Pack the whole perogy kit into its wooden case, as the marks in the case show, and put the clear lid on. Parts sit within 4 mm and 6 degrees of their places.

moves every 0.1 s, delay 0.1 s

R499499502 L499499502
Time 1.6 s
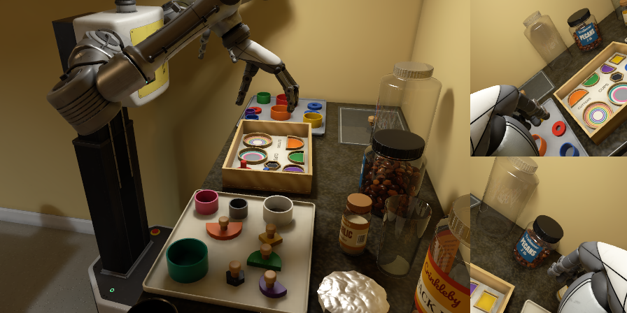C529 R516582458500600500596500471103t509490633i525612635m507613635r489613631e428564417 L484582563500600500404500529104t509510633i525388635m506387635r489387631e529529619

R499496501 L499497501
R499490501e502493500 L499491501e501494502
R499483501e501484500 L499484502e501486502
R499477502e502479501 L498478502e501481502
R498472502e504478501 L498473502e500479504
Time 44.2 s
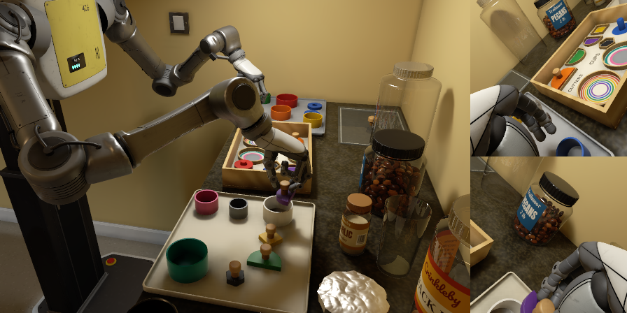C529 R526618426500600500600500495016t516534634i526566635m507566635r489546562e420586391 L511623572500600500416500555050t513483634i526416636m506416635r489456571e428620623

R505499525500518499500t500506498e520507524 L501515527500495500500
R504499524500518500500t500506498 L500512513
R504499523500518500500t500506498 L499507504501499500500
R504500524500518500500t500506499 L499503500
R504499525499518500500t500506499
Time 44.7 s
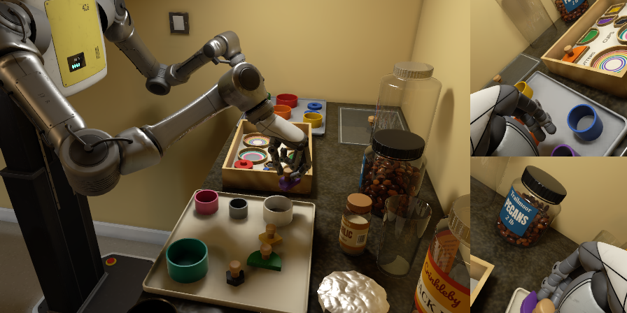C529 R529618440501600501592500461016t516534634i526566635m507566635r489546562e430591403 L512629582500600500413500549050t513483634i526416636m506416635r489456571e421620627

R504499525499518500500t500506499
R505499526500518500500t500506498
R505499526500518500500t500506498
R505499527500518500500t500506498
R504499528500518500500t500506498e520495538
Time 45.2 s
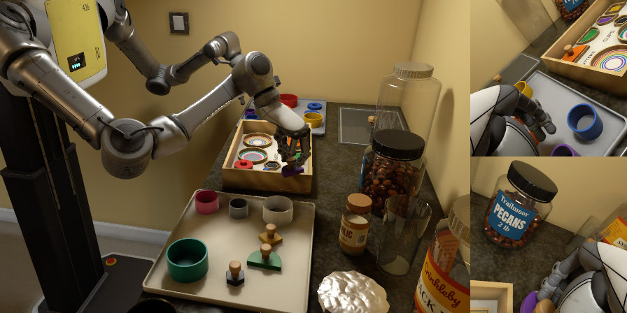C529 R533618454501600500573500431016t516534634i526566635m507566635r489546562e441594422 L512630582500600500413500549050t513483634i526416636m506416635r489456571e421620627

R505499529499518500500t500506499
R505499530499518500500t499506499
R505500532500518500500t499506499
R506501534500518500500t499507498
R507505535500517500500t499507498
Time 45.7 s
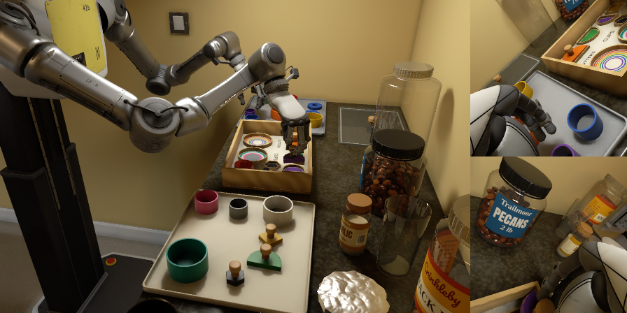C529 R537618471500600500545500411016t516534634i526566635m507566635r489546562e451591445 L513630582500600500413500549050t513483634i526416636m506416635r489456571e421620627

R507511536500516499500t499506498e511481550
R504517527500512499500t499506498e508483536
R501521511t499506498e504492514
R499520501t499506499e501498501
R498514497t499506499e501499499
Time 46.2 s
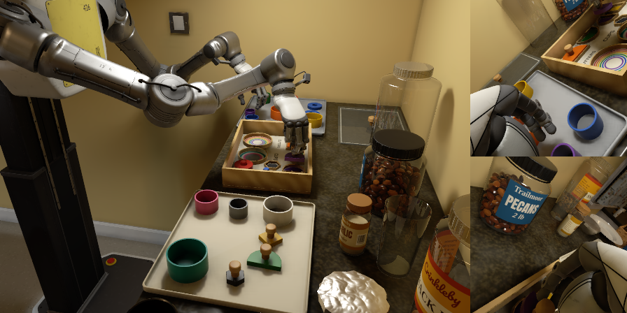C529 R540627485500600499525499403016t516534634i526566635m507566635r489546562e456584465 L513630583500600500413500549050t513483634i526416636m506416635r489456571e421620627

R498508498t499506499i500497500e501498500
Rt499507498
Rt499506498
Rt499506499
Rt499506499
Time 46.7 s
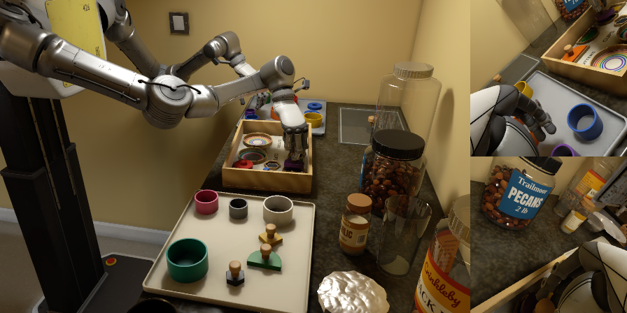C529 R540631485501600500526500403016t516534634i526566636m507566635r489546562e456584464 L512630583500600500413500549050t513483634i526416636m506416635r489456571e421620627

Rt499506499
R498499498t499507498i499496499m500496499
R498499497t499507498 L498498497
R498499497t499507498
Rt499507498
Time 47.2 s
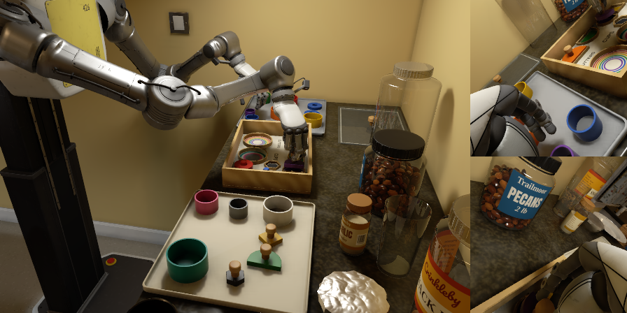C529 R540631484501600500526500403015t516534634i526566636m507566635r489546562e456584463 L512629582500600500413500549050t513483634i526416636m506416635r489456571e421620627

R498499498t499507498
Rt499507498 L499499499
Rt499507498
R498499500t499507498 L498500499
R498500500t499507499 L498503499
R498501500t499507499 L498506499
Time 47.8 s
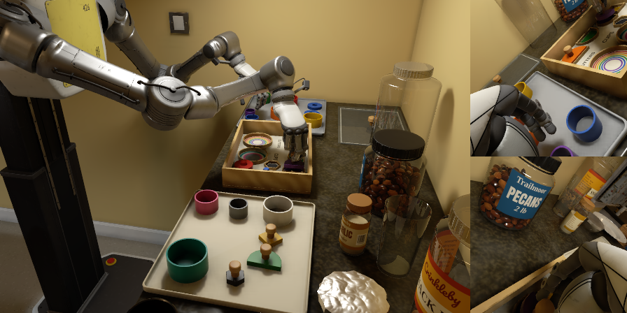C529 R540631484501600500526500403015t516534634i526566636m507566635r489546562e456584463 L512630582500600500413500549050t513483634i526416636m506416635r489456571e421620627

R498502500t500507498 L498509499
R498503499t500508498m500497499 L498511499
R498505499t500508498 L499510499
R498506499t500504499i500498499m500498499 L499508499t501497500i500503500m500503500e498505494
R498505499t500501500i500499500m500499500 L499505499t501493500i500507500m500506500
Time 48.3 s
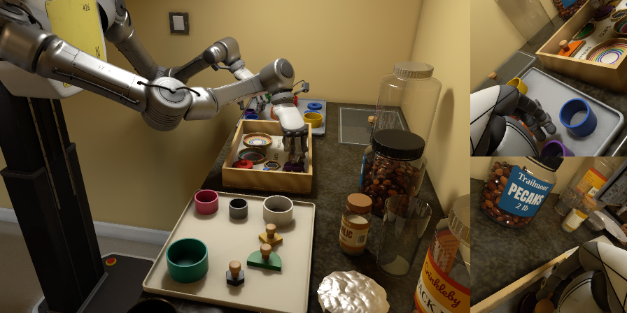C529 R540633484501600500526500403015t516534634i526566636m507566635r489546562e456585463 L512635582500600500413500549050t513483634i526416636m506416635r489456571e418622626

R498504499t500499500i500501500m500501500 L499503499t502490500i500510500m500509500
Lt502490500i500506500m500510500
Rt500499500i500501500m500501500 Lt501497500i500506500m500505500
Rt500499500i500501500m500501500 Li500502500m500500499
Rt499496500i500504500m500504500 Lt500495499i499503499m500502499r500500498
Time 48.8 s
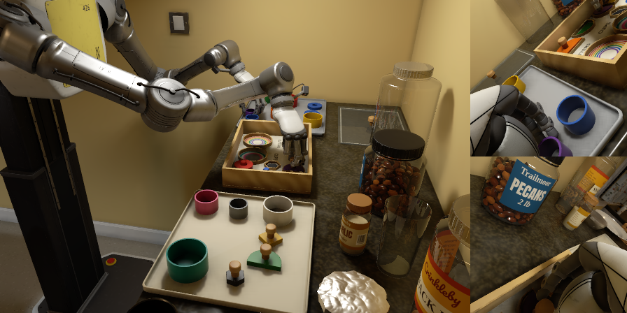C529 R540635484501600500526500403018t515532635i526567636m507567635r489546562e455586464 L512637582500600500413500549033t514474634i526426636m506425636r489456571e417623625

Rt499495500i499507500m500506500r500499504 Lt500493498m500502499r500500497
R499495499t500497500r500499505 L499496500t500494499i500503499m500503499r500500497
R499487499i500503500r500498507 L498488500t500495499r500500497
R497479496i500500499 L498479498t500496499r500500497
R495473489500498500500t500497500i500502500m500503500r500499503 L499471495500499500500t500495499r500500497
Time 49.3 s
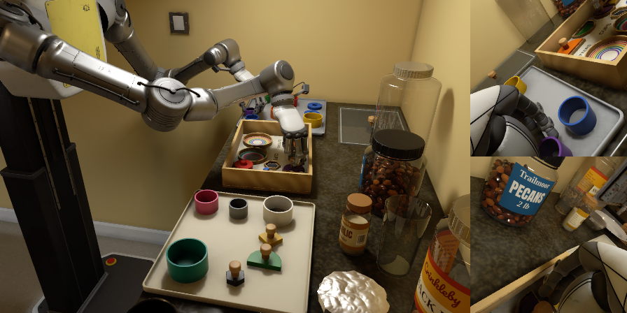C529 R540633484501600500526500403029t515528635i526574636m507573635r489544568e456585463 L512635582500600500413500549032t515474634i526426635m506425635r489456568e418622625

R493474478500495500500i500503500r500500502 L500468487500496500500
R489482462500493500500i500502500e497502453 L502471472500494500500
R486491451500491500500e493501439 L503478459500492500500t500494499r500499499
R485496447500488501500e487502438 L504486451500491500500t500493499i499503500m500503500
R484499448500487501500e481504443 L504492449501490500500t500492499i499504500r500499498
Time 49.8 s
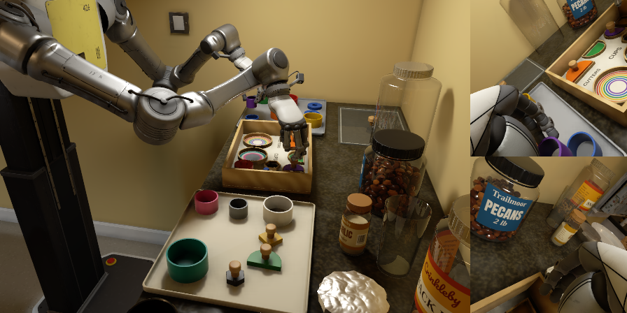C529 R535622469502600500535499406034t514525635i526576636m507576636r489544571e453586442 L513621571500600500409500541032t515474634i526427635m506425635r489456565e430621619

R484499450500486501500e477503445 L504497450501489500500t500493499i499504499m500504499
R484499450500485501500e474501446 L503499450500489500500t500493499r500499498
R485499450500485501500e472498448 L503501450500490500500t500493499
R485499449500484500500e469495450 L503504451500492500500
R485499449501484500500e466493452 L503510455500493500500
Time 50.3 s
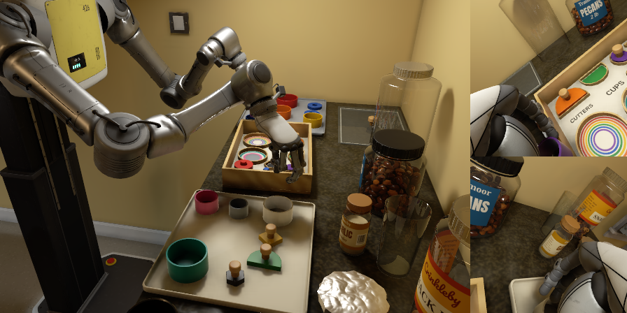C529 R527622442500600500560499420034t514525635i526576636m507576636r489544571e439587411 L515619544500600500403500522032t515474634i526427635m506425635r489454562e442624597

R485499449501485500500 L502516466500495499500
R485499450500486500500e464496463 L500520484
R485499451500486500500 L499520498t500494499i500503500
R485501452500487500500 L499515503499500500500t500494499i500502500m500502500
R486504453500489500500 L500509502t500495499r500500501
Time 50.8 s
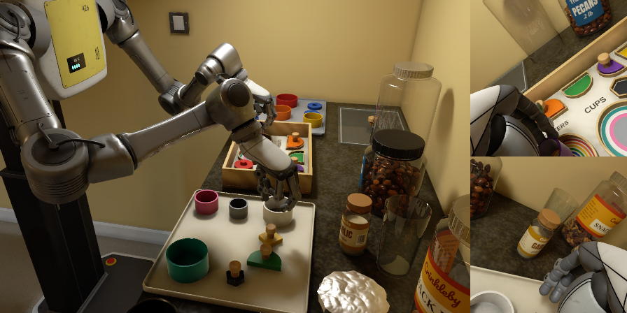C529 R518622411500600500582500442034t514525635i526576636m507576636r489544571e415582385 L516629529500600500401500515032t514474634i526427636m506425635r489454562e441627587

R487509457500491500500 Lt500495499r500501502
R490512466500493500500 Lt500495499m500503499
R494511482500496500500
R497507495
R499502501
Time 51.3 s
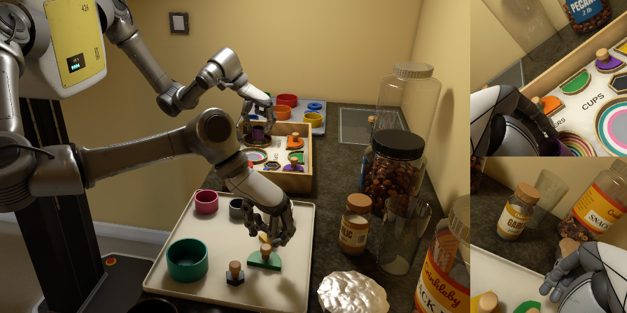C529 R513628393500600500589500454034t514525635i526576636m507576636r489544571e405580379 L516631528500600500401500515032t514474634i526427636m506425636r489455564e440627587

hold
R499499501
hold
hold
hold
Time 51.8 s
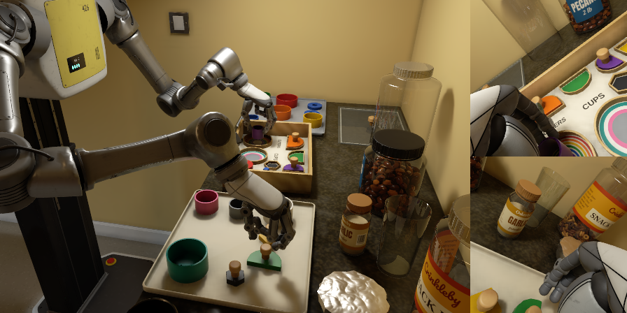C529 R513628393500600500589500454034t514525635i526576636m507576636r489544571e404581379 L516631529500600500401500515032t514474634i526427636m506425636r489455564e440627587

R500498503 L499500503
R500498504 L499500504
hold
hold
hold
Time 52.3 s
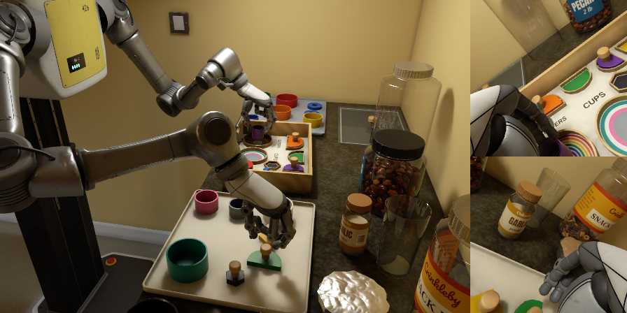C529 R513628394500600500589500454034t514525635i526576636m507576636r489544571e404581379 L516631529500600500401500515032t514474634i526427636m506425636r489455564e440627587

R499502501 L499501501
R500506501 L499502502
R499509501 L499504502
R499510502 L500505501
R499510502 L499507501
R499508501t501504500i500498500m500498500e502502502 L499508501t500496499m500502499
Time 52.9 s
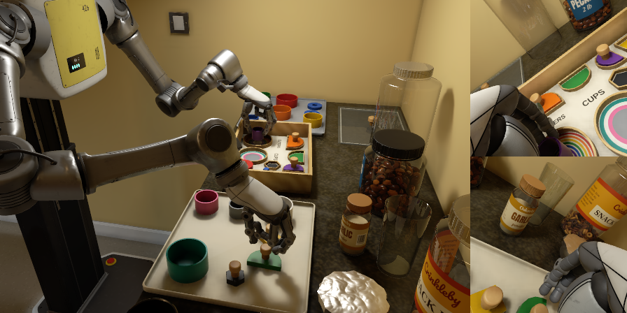C529 R513632394500600500589500454034t514525635i526576636m507576636r489544571e404583380 L517633530500600500401500515032t514474634i526427636m506425636r489455564e439627588

R499506501t501507500i500494500m500494500 L499507501t500499500i500501500m500501500
R499503501m500491500 L499504501t500501500i500499500m500499500
R499501501t501505500i500494500m500494500
Rt501505500i500494500m500495500 L499500501t500501500i500499500m500499500
Rt500504499i500497499m500498499r500500499 Lt500501500i500498500m500499500
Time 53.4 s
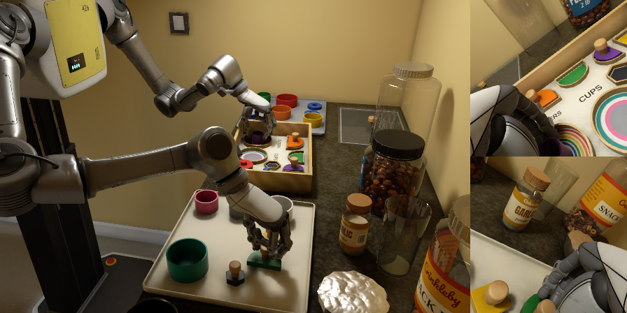C529 R513636394500600500589500454021t515532635i526570636m507568636r489544571e404584380 L516636529500600500401500515035t514476634i526426636m506424636r489455564e437628588

Rt500506498i499498499m500497498r500500497 Lt500503500i500497500m500497500
Rt500505498 Lt499505500i500493500m500495500r500501502
R499497501t500507499i500497500m500495499r500500497 L499498502t499503500r500501505
R499489501t500505499m500496499r500500497 L499492502r500501505
R499479501t500505499r500500497 L499484501t500499500i500500499m500500499r500500504
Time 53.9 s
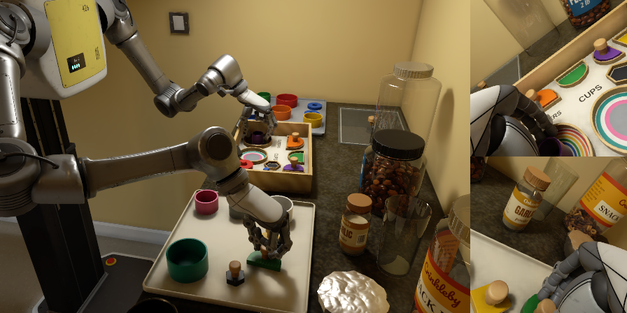C529 R513636394500600500589500454016t516534634i525567635m507568635r489544568e404584380 L516636530500600500401500515044t514480634i526419636m506419636r489456566e437628588

R500471504500498500500t500505499r500501497 L499476502t500503500i500497500m500497500r500500503
R501466510500495500500t500505499 L499471506500499500500t499506500i500494500m500494500
R506469526500490500500 L497475521t499508500i500493500m500492500
R510477541500485500500 L495483538500499500500
R511485549500483500500e522495509 L495491548500498500500
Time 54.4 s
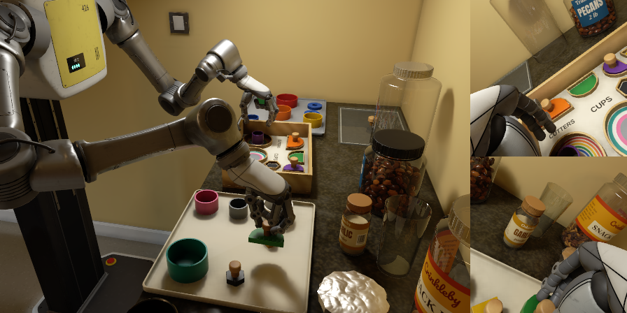C529 R515622399500600500592500461016t516534635i526566635m507567635r489545564e407578378 L516624533500600500401500514055t513485634i526413636m506413635r489456571e442626588

R511492548500482500500t500506498i499499499e521496510 L495497549500498500500
R510497545500481500500 L494501548500498500500
R510499541501482500500t500507498 L494505545501498500500
R509499539501482500500t500507498i500497499m500495498r500501499 L495512536
R509499538501481500500t500507498r500501498 L496516527500499500500
